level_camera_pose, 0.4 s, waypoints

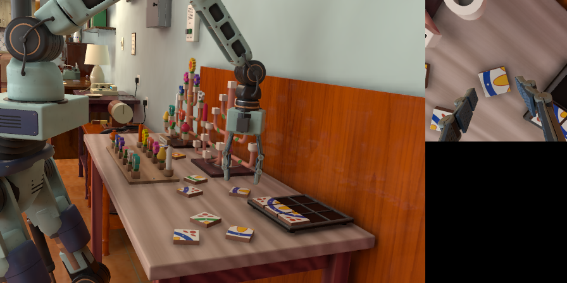R 101 321 1123, 0 100 0, 96 0 -27, 70. Camera 379, 1 20 98, 100 -6 0
R525580531500600500596500473070

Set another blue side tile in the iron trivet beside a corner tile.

R525588531499600500597501474070
